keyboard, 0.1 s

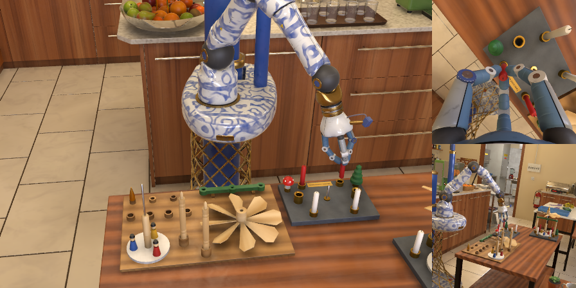R 367 790 1164, 29 95 -15, -82 16 -54, 8, tips 0 -13 145, 9 5 146, -11 6 146. Base. Camera 901, 0 53 84, 100 0 0

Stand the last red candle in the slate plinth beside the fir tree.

> f4 w1 i1 x8
